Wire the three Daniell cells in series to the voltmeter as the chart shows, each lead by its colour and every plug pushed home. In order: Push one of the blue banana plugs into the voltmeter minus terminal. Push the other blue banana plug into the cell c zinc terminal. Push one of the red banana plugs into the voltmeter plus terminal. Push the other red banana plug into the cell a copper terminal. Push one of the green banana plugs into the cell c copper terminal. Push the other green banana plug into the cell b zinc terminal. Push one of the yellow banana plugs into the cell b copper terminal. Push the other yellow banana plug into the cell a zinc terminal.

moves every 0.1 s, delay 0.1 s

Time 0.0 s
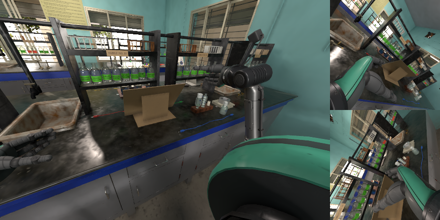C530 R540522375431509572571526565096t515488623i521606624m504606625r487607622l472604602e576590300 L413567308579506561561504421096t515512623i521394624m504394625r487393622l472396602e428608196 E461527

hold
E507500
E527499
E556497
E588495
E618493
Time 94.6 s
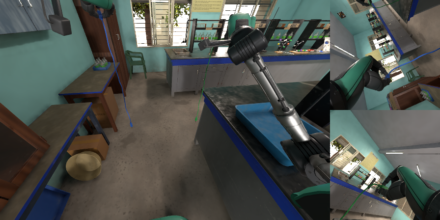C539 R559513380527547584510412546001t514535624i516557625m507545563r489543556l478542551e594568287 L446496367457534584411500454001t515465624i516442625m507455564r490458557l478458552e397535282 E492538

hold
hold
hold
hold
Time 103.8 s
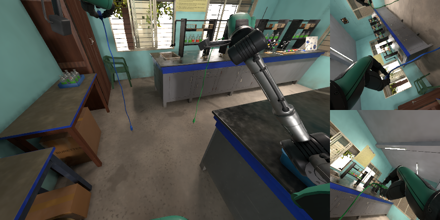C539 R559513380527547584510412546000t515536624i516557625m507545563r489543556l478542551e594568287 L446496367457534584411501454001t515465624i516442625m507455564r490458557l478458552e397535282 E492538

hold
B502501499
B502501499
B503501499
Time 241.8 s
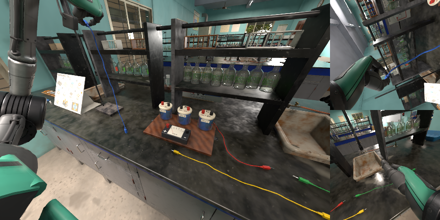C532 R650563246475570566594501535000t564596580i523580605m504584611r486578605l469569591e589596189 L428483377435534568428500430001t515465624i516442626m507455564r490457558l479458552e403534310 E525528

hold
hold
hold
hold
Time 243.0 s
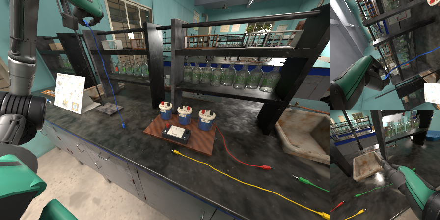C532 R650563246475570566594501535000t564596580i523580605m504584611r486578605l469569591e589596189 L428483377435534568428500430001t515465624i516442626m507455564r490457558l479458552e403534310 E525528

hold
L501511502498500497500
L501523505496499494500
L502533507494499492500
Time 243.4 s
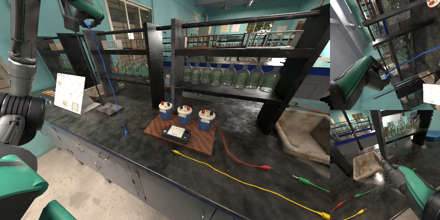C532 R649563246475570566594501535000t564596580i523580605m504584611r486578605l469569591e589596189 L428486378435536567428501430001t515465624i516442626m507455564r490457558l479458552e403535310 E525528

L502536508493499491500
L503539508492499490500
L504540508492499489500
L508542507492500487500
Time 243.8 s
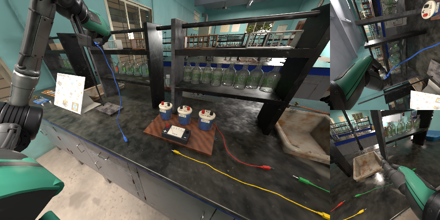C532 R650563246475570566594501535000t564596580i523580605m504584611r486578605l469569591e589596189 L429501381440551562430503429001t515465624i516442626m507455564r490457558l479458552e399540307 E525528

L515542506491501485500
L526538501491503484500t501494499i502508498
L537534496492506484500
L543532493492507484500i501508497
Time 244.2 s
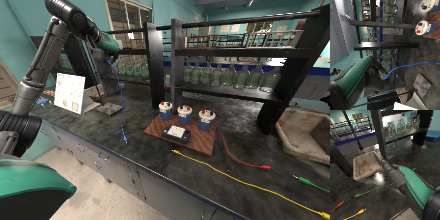C532 R650563246475570566594501535000t564596580i523580605m504584611r486578605l469569591e590596189 L438518382454569556429509430001t515465624i516442626m507455564r490457558l479458552e397545304 E525528

L544532493492507484500t501492498
L543532494492506483500t501493498i500507498
L543533494492506483500
L542532495491505483500
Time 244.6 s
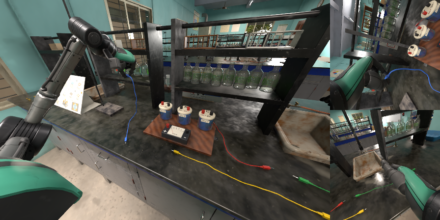C532 R649563246475570566594501535000t564596580i523580605m504584611r486578605l469569591e589596189 L456532379476583551426518435002t515466624i516443626m507455564r490457558l479458552e399551305 E525528

L541531495490504484500
L539529495489502484500
L537528495488501484500
L535526496487500485500
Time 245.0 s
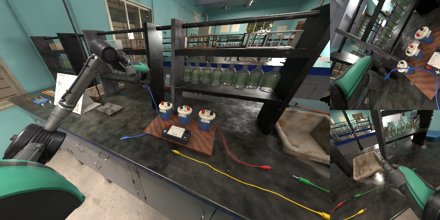C532 R649563246475570566594501535000t564596580i523580605m504584611r486578605l469569591e589596189 L473545377498592539428525436001t515465624i516443626m507455564r490457558l479458552e403560307 E525528

L533525497487499485500
L532524497486498486500
L530524497486498486500
L529522497486498487500
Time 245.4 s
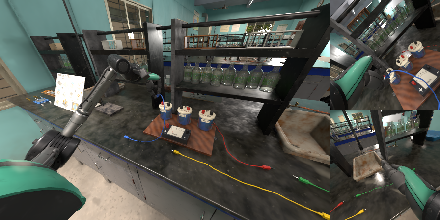C532 R650563246475570566594501535000t564596580i523580605m504584611r486578605l469569591e589596189 L488555374517596520434526429001t515465624i516443626m507455564r490457558l479458552e410567308 E525528

L527522498485497487500
L527521498485497487500
L526522498485497487500
L526521498486497488500
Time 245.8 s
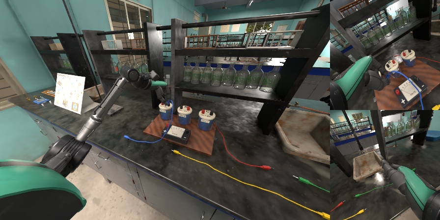C532 R650563246475570566594501535000t564596580i523580605m504584611r486578605l469569591e589596189 L499564373534594501441522422001t515465624i516443626m507455564r490457558l479458552e417574308 E525528

L526521497486497488500
L526522497485496487500
L526523497485496487500
L525523498485497488500
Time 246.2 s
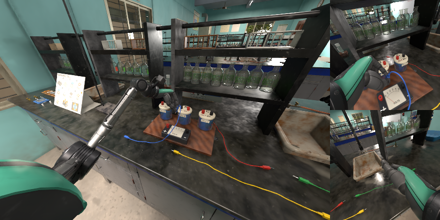C532 R649563246475570566594501535000t564596580i523580605m504584611r486578605l469569591e589596189 L511573371550585484449514415001t515465624i516443626m507455564r490457558l479458552e424580307 E525528

L523524498486497488500
L518525498487497489500
L513525498489497491500
L506521499492498493500
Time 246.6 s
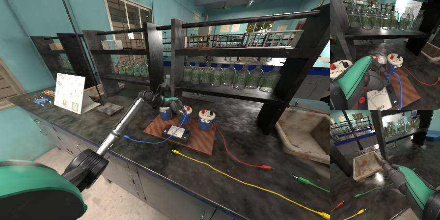C532 R649563246475570566594501535000t564596580i523580605m504584611r486578605l469569591e589596189 L520582370563571470453505412001t515465624i516443626m507455564r490457558l479458552e430587303 E525528

L502516500495499495500
L499510501497499497500
hold
hold
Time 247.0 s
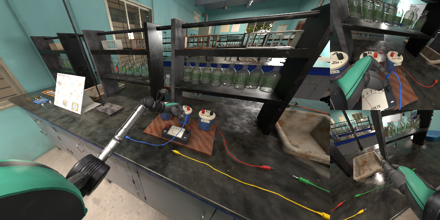C532 R650563246475570566594501535000t564596580i523580605m504584611r486578605l469569591e589596189 L521588370568565467455501411001t515465624i516443626m507455564r490457558l479458552e431590300 E525528

hold
hold
L502501491
L504504484
L504507484
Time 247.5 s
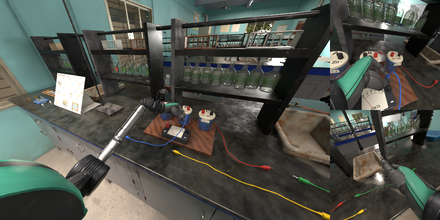C532 R650563246475570566594501535000t564596580i523580605m504584611r486578605l469569591e589596189 L521588369568565467455501411001t515465624i516443626m507455564r490457558l479458552e431591300 E525528

L503507489
L502504494
hold
hold
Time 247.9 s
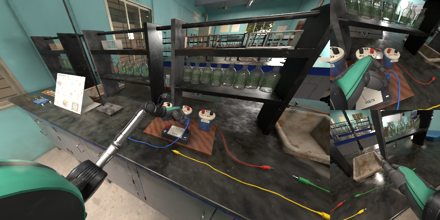C532 R650563246475570566594501535000t564596580i523580605m504584611r486578605l469569591e589596189 L522591364568565467455501411001t515465624i516443626m507455564r490457558l479458552e430593297 E525528

hold
L500500500
L499502499
L499504499
L499504500
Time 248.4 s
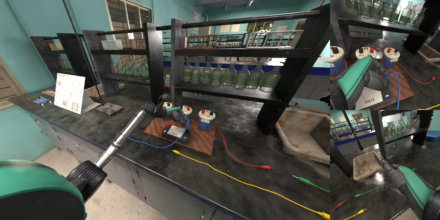C532 R649563246475570566594501535000t564596580i523580605m504584611r486578605l469569591e589596189 L522591363568565467455501411001t515465624i516443626m507455564r490457558l479458552e430593297 E525528

L500504500
L500504500
L500503500
hold
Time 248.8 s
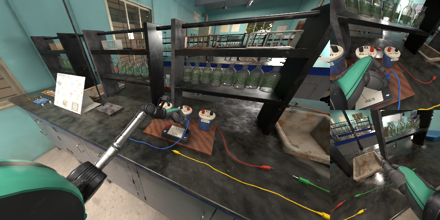C532 R649563246475570566594501535000t564596580i523580605m504584611r486578605l469569591e589596189 L522593363568565467455501411001t515465624i516443626m507455564r490457558l479458552e429594296 E525528

hold
hold
hold
hold
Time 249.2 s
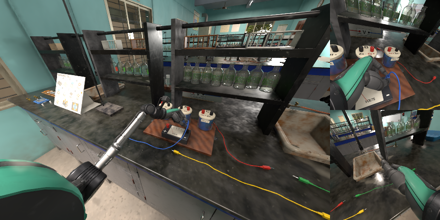C532 R650563246475570566594501535000t564596580i523580605m504584611r486578605l469569591e589596189 L522593364568565467455501411001t515465624i516443626m507455564r490457558l479458552e429594296 E525528

hold
hold
hold
hold
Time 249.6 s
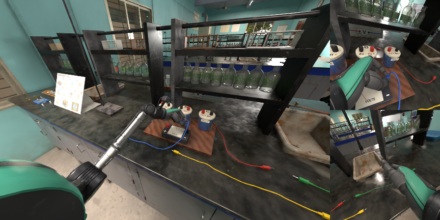C532 R650563246475570566594501535000t564596580i523580605m504584611r486578605l469569591e589596189 L522593363568565467455501411001t515465624i516443626m507455564r490457558l479458552e429594296 E525528

hold
hold
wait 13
Lt502491497i501508497
L500501500t503487495i502512495
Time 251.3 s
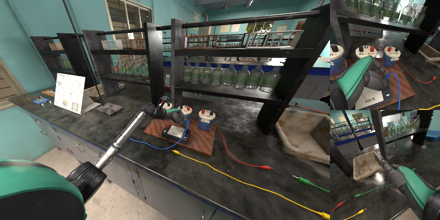C532 R650563246475570566594501535000t564596580i523580605m504584611r486578605l469569591e589596189 L522593364568565467455501411001t515465624i516443626m507455564r490457558l479458552e429594296 E525528

L500502500t503486495i502513495m500500499r500500499l500500499
L500503500i502514495
L500505499
L500506499t502485495i503515495r499500499
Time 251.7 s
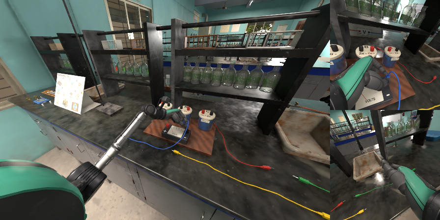C532 R650563246475570566594501535000t564596580i523580605m504584611r486578605l469569591e589596189 L522594364568565467455502411001t516465624i516443625m507455563r490457557l478458551e429594296 E525528

L500507500t502482494i503518493
L500508500t502479492i504521491
L500508500t502476491i504523490
L500508499t503474489i505526488
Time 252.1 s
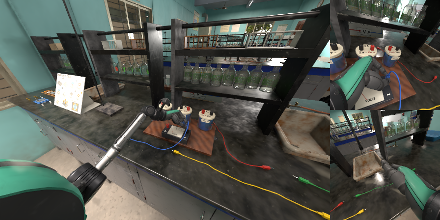C532 R650563246475570566594501535000t564596580i523580605m504584611r486578605l469569591e589596189 L522595364569565467455502411000t516464624i516443626m507455563r489457556l478458551e429595295 E525528

L500510499t503472487i506528486
L500511499
L500512499
L500513499
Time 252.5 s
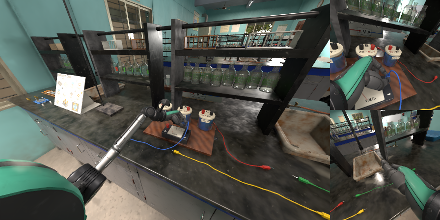C532 R650563246475570567594501535000t564596580i523580605m504584611r486578605l469569591e589596189 L522596364569564467455503410000t517463624i516443626m507455563r489457556l478458551e429595295 E525528

L500513499
L500510499t500473488i506529485
hold
hold
hold
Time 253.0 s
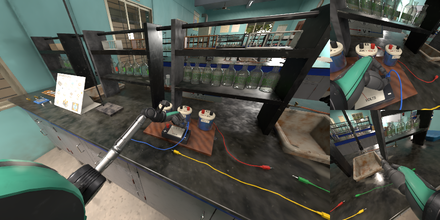C532 R650563246475570567594501535000t564596580i523580605m504584611r486578605l469569591e589596189 L522597364569564468455503410000t518463624i516443626m507455563r489457556l478458551e429595294 E525528

L500506499
L500504499t499480492i504523490
L500502499t499493498i501508498
Lt500501500i500499500
L500502499t500501500
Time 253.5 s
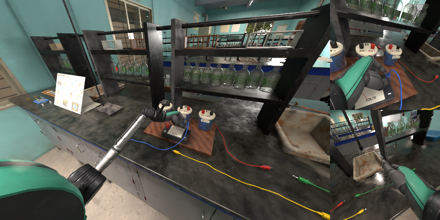C532 R649563246475570566594501535000t564596580i523580605m504584611r486578605l469569591e589596189 L522597364569565467455502411001t518464624i516442626m507455563r489457556l478458551e429595294 E525528

Lt500502500i500499500
Lt500502500i500499500
Lt500506500i499495499m500500502r500501501l500501501
L500499499t498508500i499490498m500499504r500502504
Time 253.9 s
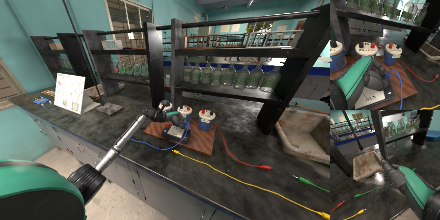C532 R649563246475570566594501535000t564596580i523580605m504584611r486578605l469569591e589596189 L522598364568565467455501411004t518466624i516439626m507455563r489457556l478458551e429595294 E525528

Lt498507500i499492499m499501506r500501503l501502505
Lt498504500i500496500m499500504r500501507l501501504
L496495502m500502505l501502504
L489487505t499501500r500501505l501501503
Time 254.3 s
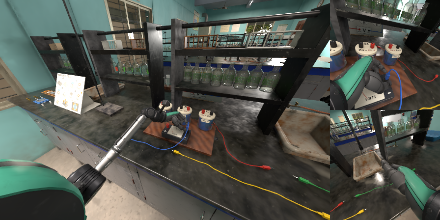C532 R650563246475570566594501535000t564596580i523580605m504584611r486578605l469569591e589596189 L522598363568565467455501411016t516474624i515431625m506455569r490459562l478461556e429595294 E525528

L482478508501500501500m500501504r500500502
L476473510501500503500l500500502
L471472509503500507500r500500501
L467476506506500512500
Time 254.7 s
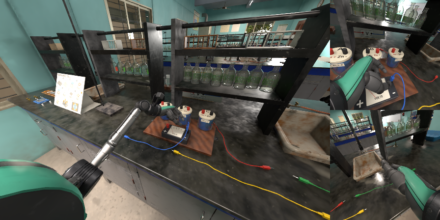C532 R650563246475570566594501535000t564596580i523580605m504584611r486578605l469569591e589596189 L514589367566567467455501411015t516474624i516431625m506457573r490460565l479462559e426592297 E525528

L466484502508500516500l500499501
L467494499508500517500
L469501497508501518500
L470505496508501518500
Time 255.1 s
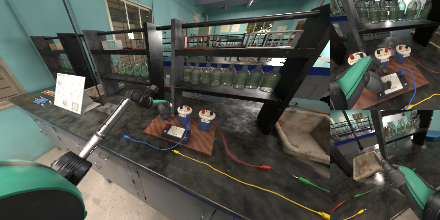C532 R650563246475570566594501535000t564596580i523580605m504584611r486578605l469569591e589596189 L500584368551583476455501411015t516474624i516431625m506457574r490460566l478461560e418585300 E525528

L471507496508500518500
L471508496508500517500
L471508496508500517500
L471509495508500518500
